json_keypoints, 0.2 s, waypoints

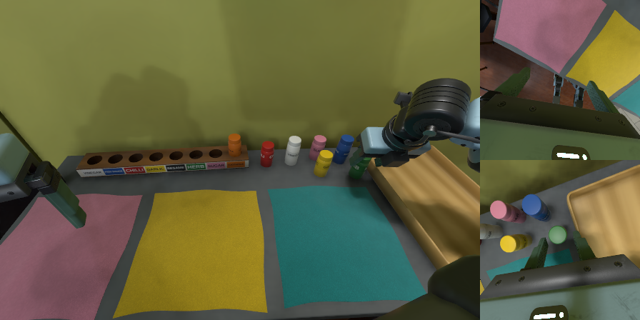R 471 -448 65, 38 -18 -91, -39 -92 1, 50. L 438 176 179, 0 0 -100, 0 -100 0, 110. Base. Head -20 43. Camera 220 -29 423, 69 -25 -68, -35 -94 0
{"right": {"points": [425.6, -426.6, 173.4, 485.2, -415.5, 64.1, 457.7, -480.0, 65.0]}, "left": {"points": [437.5, 176.2, 298.7, 437.6, 111.1, 178.8, 437.5, 241.1, 178.7]}, "base": [0.0, 0.0, 0.000], "head": [-0.352, 0.751]}

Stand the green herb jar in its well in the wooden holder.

{"right": {"points": [433.3, -431.0, 160.8, 491.7, -421.0, 51.3, 465.7, -482.0, 51.9]}, "left": {"points": [437.5, 176.2, 298.7, 437.6, 111.2, 178.7, 437.5, 241.2, 178.7]}, "head": [-0.352, 0.753]}
